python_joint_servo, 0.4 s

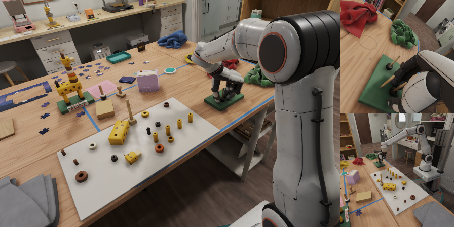R joints 16 19 99 -62 68 78, 597 -287 44, 2 -2 -100, 1 -100 2, 30, tips 21 39 177, 34 91 178, 8 90 178, -14 58 83, -32 59 75. Torso joints 286. Base. Camera 36 286 586, 69 -36 -63, -50 -86 -7
arm.servo_j([0.286, 0.325, 1.729, -1.088, 1.181, 1.359])
arm.gripper.move(0.030)
arm.move_thumb(0.021, 0.039, 0.177)
arm.move_index(0.034, 0.091, 0.178)
arm.move_middle(0.008, 0.090, 0.178)
arm.move_ring(-0.014, 0.058, 0.083)
arm.move_little(-0.032, 0.059, 0.075)
torso.move(0.286)
base.move(0.000, 0.000, 0.000)

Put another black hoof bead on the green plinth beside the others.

arm.servo_j([0.286, 0.311, 1.716, -1.085, 1.205, 1.329])
arm.gripper.move(0.032)
arm.move_thumb(0.021, 0.040, 0.177)
arm.move_index(0.033, 0.093, 0.178)
arm.move_middle(0.009, 0.092, 0.178)
arm.move_ring(-0.014, 0.058, 0.091)
arm.move_little(-0.031, 0.056, 0.083)
